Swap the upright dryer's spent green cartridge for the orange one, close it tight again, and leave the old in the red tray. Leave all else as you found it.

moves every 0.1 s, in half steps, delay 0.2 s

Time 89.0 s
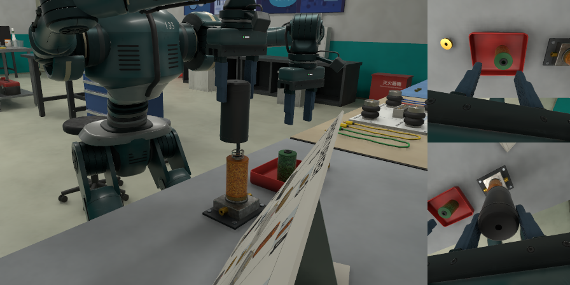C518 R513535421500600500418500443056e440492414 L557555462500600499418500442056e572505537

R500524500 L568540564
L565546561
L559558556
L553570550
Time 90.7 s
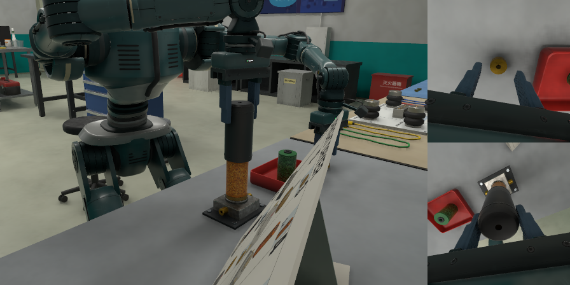C518 R514545421500600500418500443056e440496413 L581586485500600500418500442056e571514558

R500554500
R500558500
R500556500
R500542500
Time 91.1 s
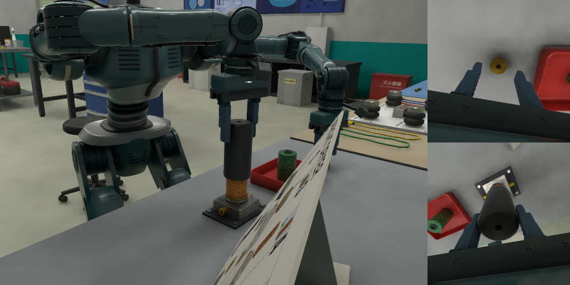C518 R514556421500600500418500443056e440502412 L581586485500600500418500442056e571514558

R500530500
R501522502
R501520502
R500518500
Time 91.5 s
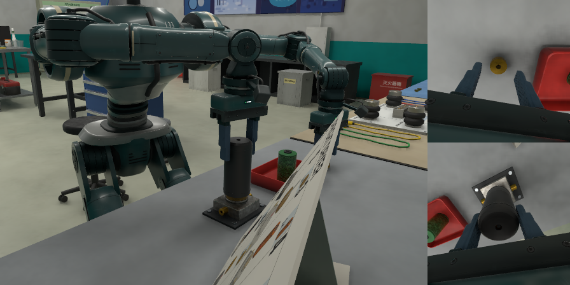C518 R514564421500600500418500443056e440506411 L581586485500600500418500442056e571514558

R500518500
hold
R500504500
hold
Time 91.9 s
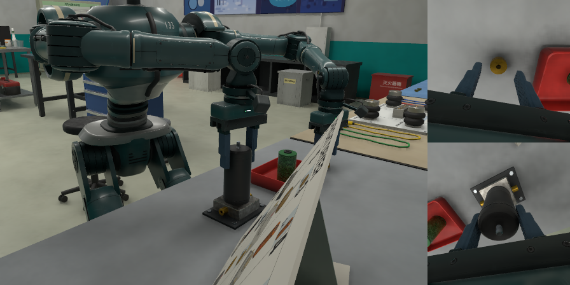C518 R514567421500600500418500443056e440507411 L581586485500600500418500442056e571514558

hold
R500500500
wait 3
R500500500500500500518 L501518502
L501534502502500499489
L500538500
R500496500 L500532500
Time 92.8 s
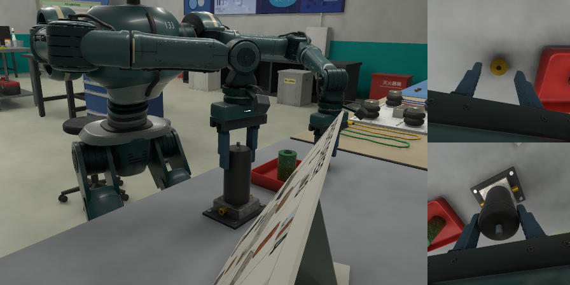C518 R514567421500600500418500443067e440507411 L581589486500600500418500442054e572515558

R500480500 L500518500
R500460500 L500506500498500501482
R500442500
R498432499 L500500500500500500500
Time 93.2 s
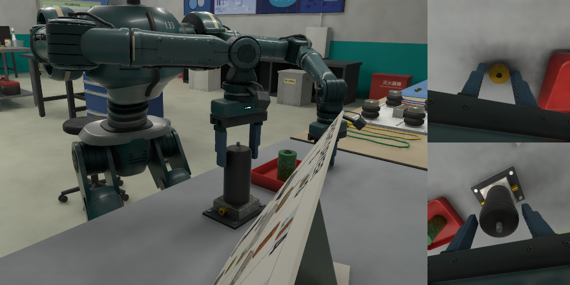C518 R514563421500600500418500443074e440505411 L581594485500600500418500442036e572516557

R488430495
R475432486
R454440475 L500500500500500500495
R434450464
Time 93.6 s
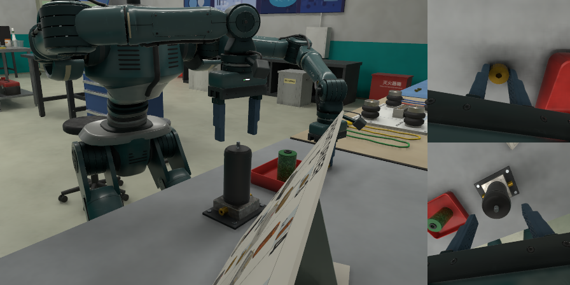C518 R511548420500600500418500443074e437498411 L581594486500600500418500442031e572516557

R424464459501500502500
R419474456
R417482455
R417486455
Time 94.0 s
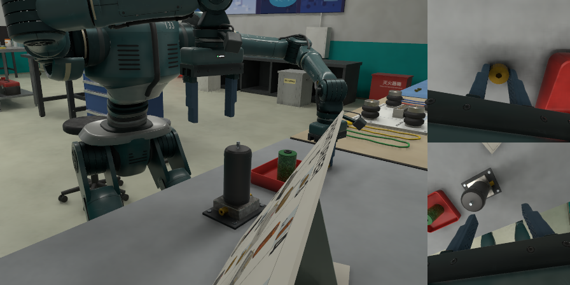C518 R496539412500600500418500443074e422495405 L581594486500600500418500442031e572516557

R415490455
R417492455
R422496457e427498497
R429500461
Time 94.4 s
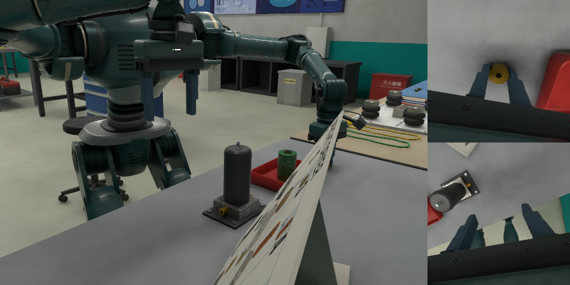C518 R476537401500600500418500443074e404496402 L581594486500600500418500442031e572516557

R446508471
R466514482
R485510492
hold
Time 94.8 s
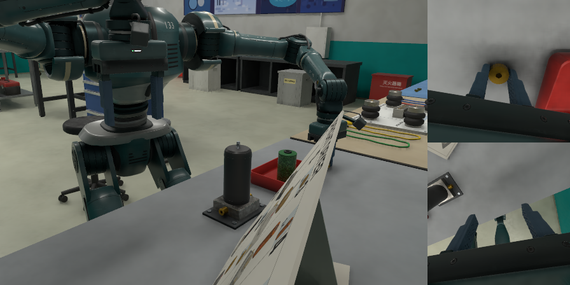C518 R466538396500600500418500443074e393497402 L581594486500600500418500442031e572516557

hold
L500480500
R500500500 L500460500500498500500
L498440499500488500500
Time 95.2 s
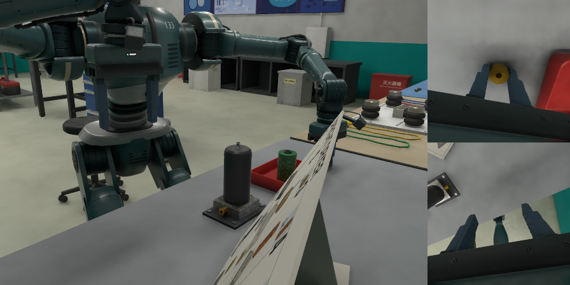C518 R465539396500600500418500443074e392497402 L581592486500600500418500442031e572516557

L495430497500476500500
L492424492500470500500
L486422487500466500500
L480428481501466502500
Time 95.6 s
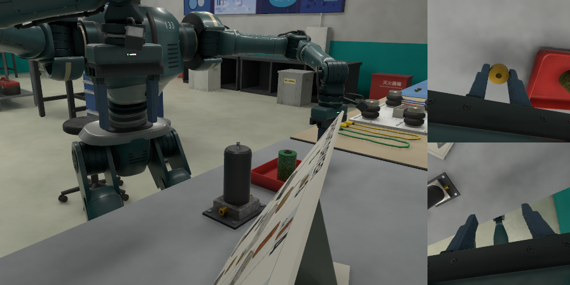C518 R465539396500600500418500443074e392497402 L580578485500600500428500431031e571512559

L477434477501466502500
L472442473500466500500
L466446468500464500500e504478468
L461452463500464500500
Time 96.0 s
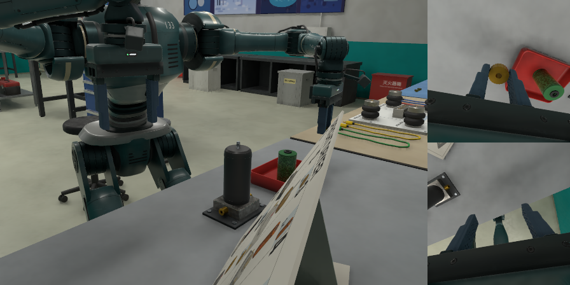C518 R465539396500600500418500443074e392497402 L575563480500600500448500414031e572509555

L458458460500466500500
L452464455501466502500
L451468451501464502500
L446474448500464500500
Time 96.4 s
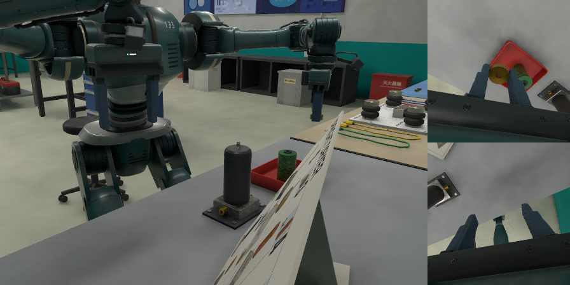C518 R465539396500600500418500443074e392497402 L566554471500600500472500404031e573505546

L443478445500466500500
L438482440500466500500e490484428
L435486437498464501500e486480427
L432490436498464501500
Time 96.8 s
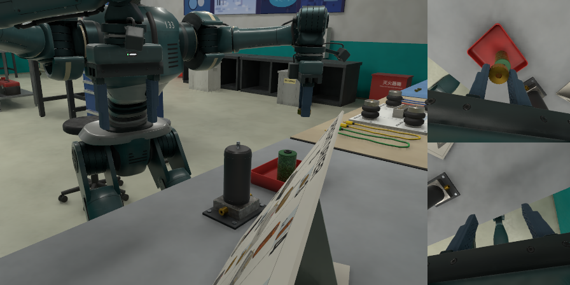C518 R465539396500600500418500443074e392497402 L554549459500600501498501400031e572502532

L430492434498466501500
L432494434501466502500
L432496436501464502500
L432498436500464500500
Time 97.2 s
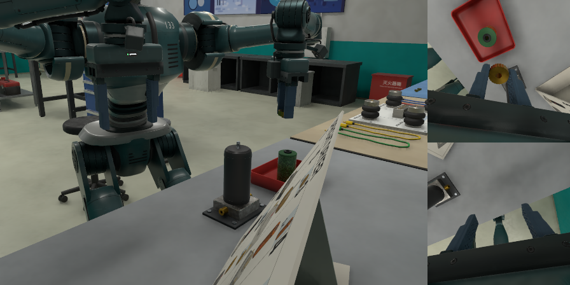C518 R465539396500600500418500443074e392497402 L537547444500600501527501404031e567499515

L432498436498466501500
L435500437498466501500
L438504440500466500500
L443510445500466500500
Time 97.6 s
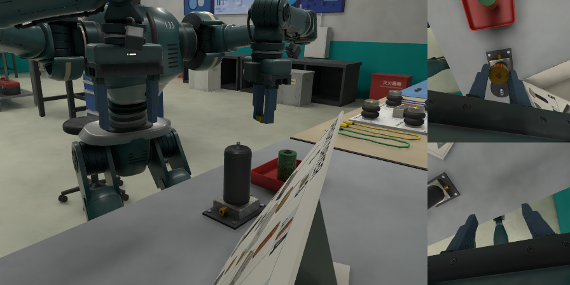C518 R465539396500600500418500443074e392497402 L525547432500600500548501413031e558498499

L452516453498468501500
L471522471498478501500
L486524487500486500500
L495516495
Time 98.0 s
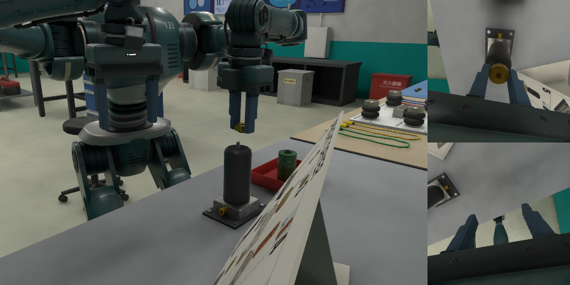C518 R465539396500600500418500443074e392497402 L514551422500600500567500426031e549499489

hold
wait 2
L501500502
L500502500
L500506500
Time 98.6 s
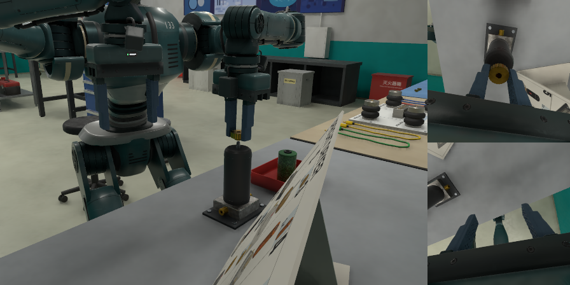C518 R465539396500600500418500443074e392497402 L514552422500600500569500427031e549500488

L500508500
L500508500
L500508500
L500508500
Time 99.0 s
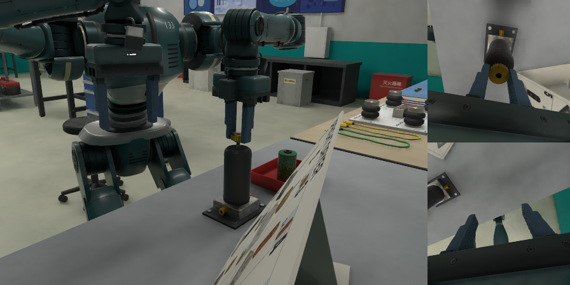C518 R465539396500600500418500443074e392497402 L514554422500600500568500427031e549501488

L500510500
L500508500
hold
L500502500
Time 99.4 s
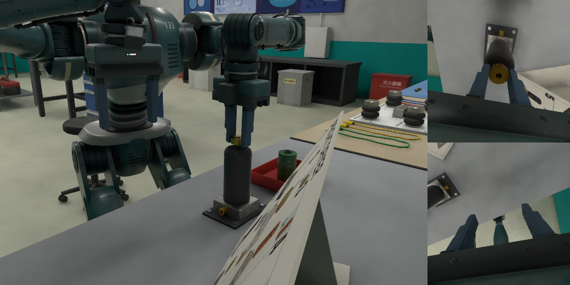C518 R465539396500600500418500443074e392497402 L514556421500600500568500427031e549502488

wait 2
L500502500500542500500
L500502500500584500500
L500502500500600500500e501498502
L500502500498602501500
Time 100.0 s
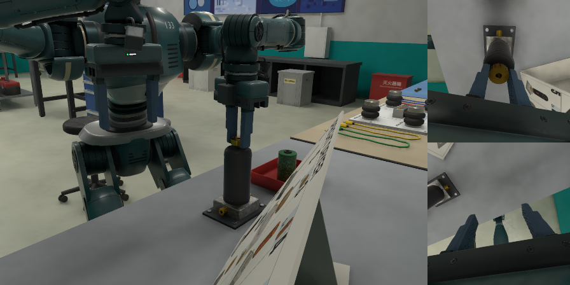C518 R465539396500600500418500443074e392497402 L514556421500600500544500410031e549502488

L500502500498604501500
L500502500498602501500
L500502500499602498500
L500502500499602498500
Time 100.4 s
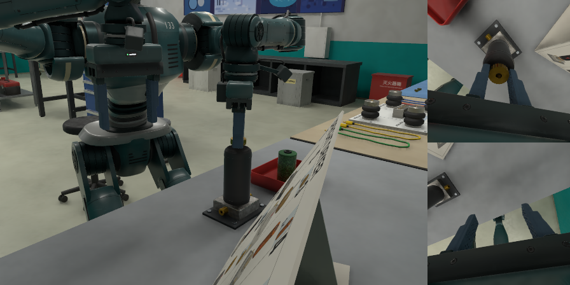C518 R465539396500600500418500443074e392497402 L514556422500600500470500405031e549503488

L500502500498604501500
L500502500500604500500
L500502500500602500500
L500502500500602500500
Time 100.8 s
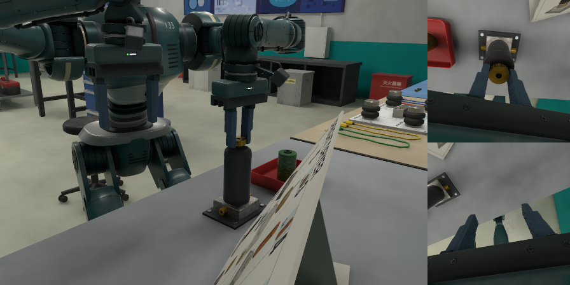C518 R465539396500600500418500443074e392497402 L514556422500600500413500452031e549504488

L500502500500602500500
L500502500498596501500
L500502500498560501500
L500502500500522500500
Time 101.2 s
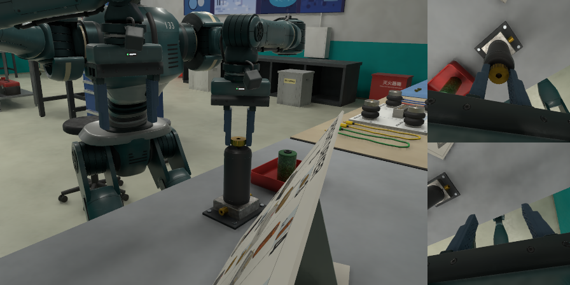C518 R465539396500600500418500443074e392497402 L514556422500600500403500523031e549505488

hold
hold
L500502500500500500515
L500502500500500500507
hold
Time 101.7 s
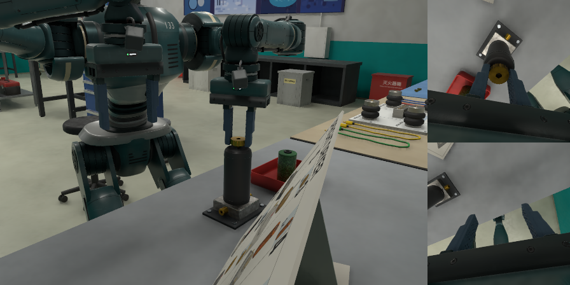C518 R465539396500600500418500443074e392497402 L514556422500600500406500533031e549505488

hold
L500498500500474500500
L500498500500430500500
L500500500500398500500
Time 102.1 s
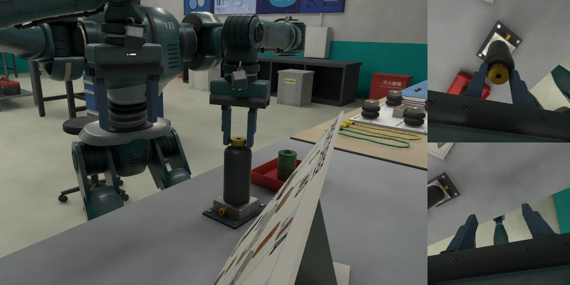C518 R465539396500600500418500443074e392497402 L514556422500600500405500531038e549505488

L500500500500390500500
L500500500500390500500e501490502
L500500500501386502500
L500500500501386502500
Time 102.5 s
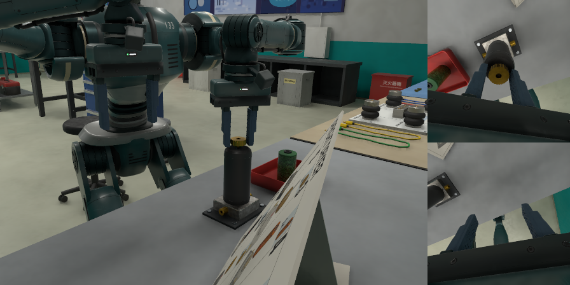C518 R465539396500600500418500443074e392497402 L514556422500600500408500460038e549504488

L502500499500388500500
L500498500500388500500
L498498501500388500500
L500500500501388502500
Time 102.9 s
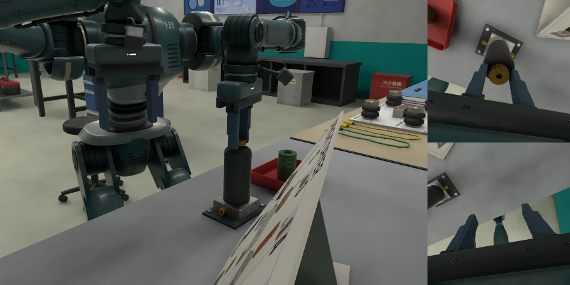C518 R465539396500600500418500443074e392497402 L514556422500600500479500402038e549503488

L500500500501390502500
L500500500500388500500
L500500500500386500500
L500500500500386500500e498488499
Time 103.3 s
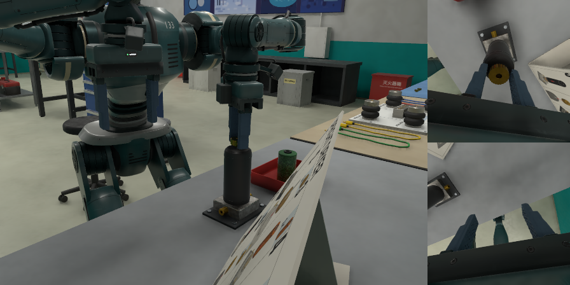C518 R465539396500600500418500443074e392497402 L514556422500600500558500418038e549502488

L500500500502386501500
L500500500501388502500
L500500500500390500500
L501500502500388500500
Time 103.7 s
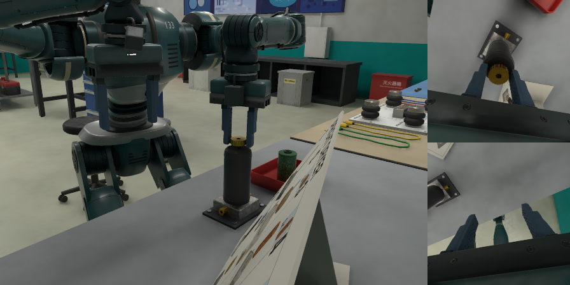C518 R465539396500600500418500443074e392497402 L514556422500600500598500479038e549500489

L500500500502386499500
L500500500502386499500
L500498500500388500500
L500500500500388500500
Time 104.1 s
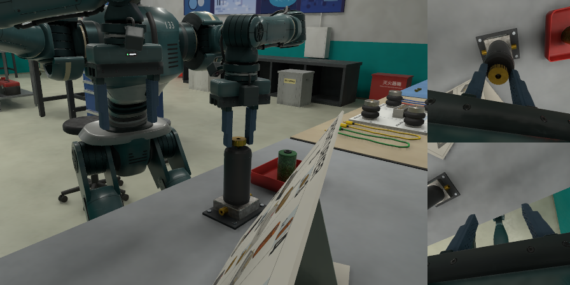C518 R465539396500600500418500443074e392497402 L514556422500600500581500558038e549499488

L500500500500388500500e499486502
L500500500500388500500
L500498500500388500500
L500500500501388502500
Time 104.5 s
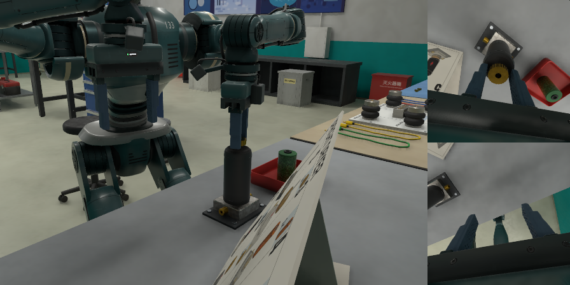C518 R465539396500600500418500443074e392497402 L514556422500600500511500599038e549497489

L500500500501386502500
L500500500500412500500
L500500500500456500500
hold
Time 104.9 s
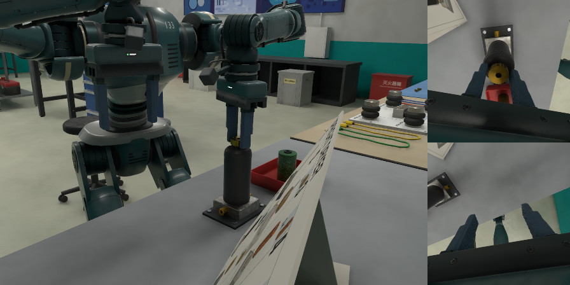C518 R465539396500600500418500443074e392497402 L515556422500600500436500577038e548495489

hold
L500500500500502500489
hold
hold
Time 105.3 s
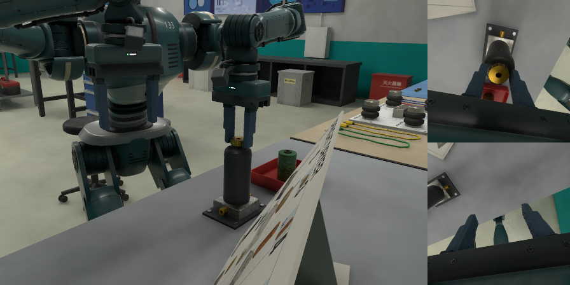C518 R465539396500600500418500443074e392497402 L514556422500600500428500569036e548495489

hold
L500500500500524500500
L500500500500568500494
L500500500500602500500
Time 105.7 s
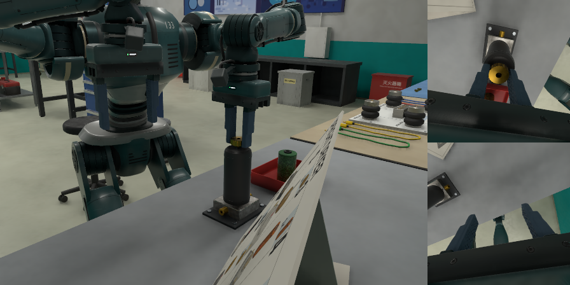C518 R465539396500600500418500443074e392497402 L514556422500600500429500571031e548495489

L500500500500612500500
L498500501500612500500
L499500502499610498500
L499500502499614498500
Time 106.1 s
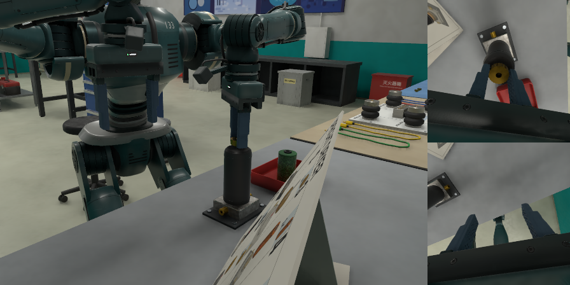C518 R465539396500600500418500443074e392497402 L514556422500600500504500600031e549497489

L499500502500614500500
L499500502500614500500
L501500502500612500500
L501500502500612500500
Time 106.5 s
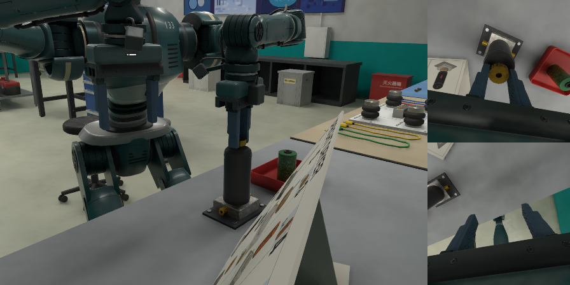C518 R465539396500600500418500443074e392497402 L514556421500600500570500571031e549499488

L501500502500612500500
L501500502500612500500
L501500504500612500500e503502503
L501500504500612500500
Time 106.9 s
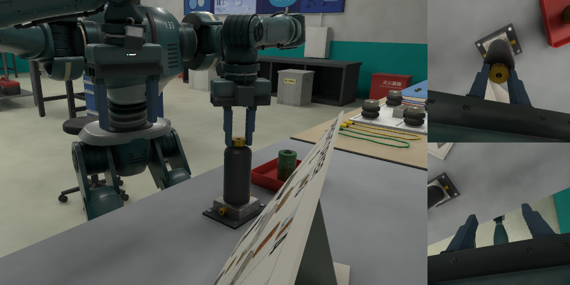C518 R465539396500600500418500443074e392497402 L514556421500600500600500495031e549501488

L501500504500614500500
L503500503500612500500
L503500503500612500500
L502500501499614498500
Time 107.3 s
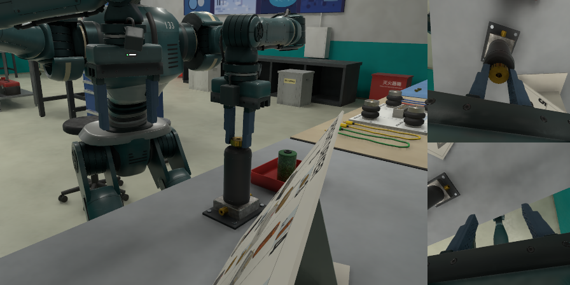C518 R465539396500600500418500443074e392497402 L514556421500600500564500423031e549502488

L502500501499612498500
L502500501500612500500
L502500501498614501500
L502500501498612501500
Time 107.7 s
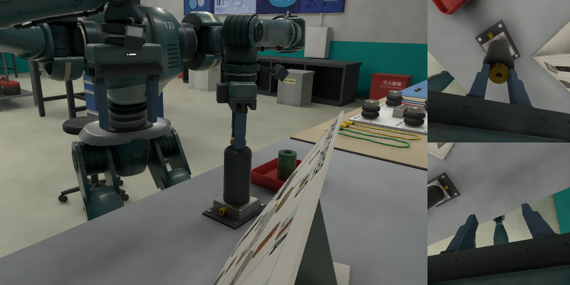C518 R465539396500600500418500443074e392497402 L514556422500600500486500401031e549503488

L502500501498614499500
L502500501498612499500
L502500501500612500500
L502500501500612500500
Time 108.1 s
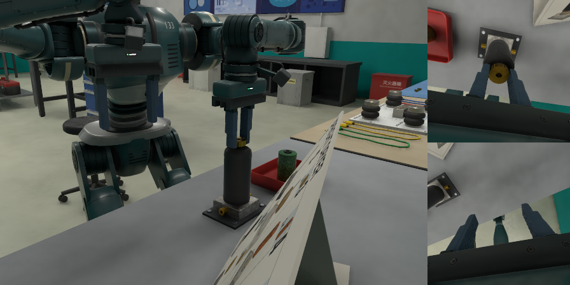C518 R465539396500600500418500443074e392497402 L514556422500600500417500445031e550504488

L502500499500614500500
L502500499500588500500
L502500499500544500500
hold
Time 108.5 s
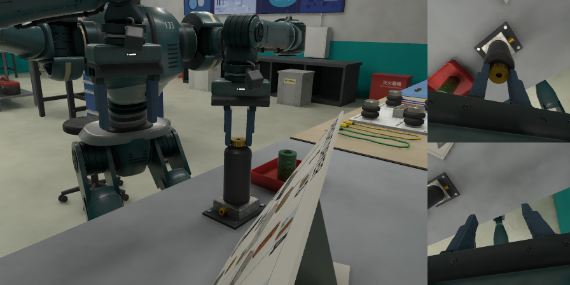C518 R465539396500600500418500443074e392497402 L514556422500600500403500522031e549505488

hold
L502500499500500500515
L502500499500500500507
hold
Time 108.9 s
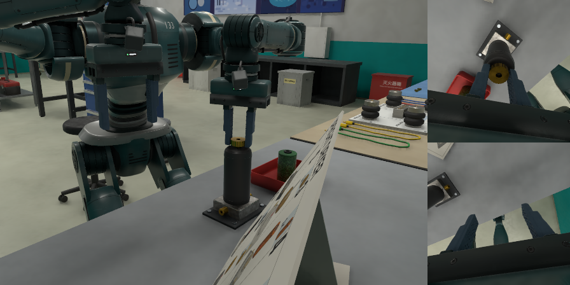C518 R465539396500600500418500443074e392497402 L514556422500600500406500533031e549505488

hold
L498500501500492500500
L498500501500452500500e501490502
L500500500500412500500
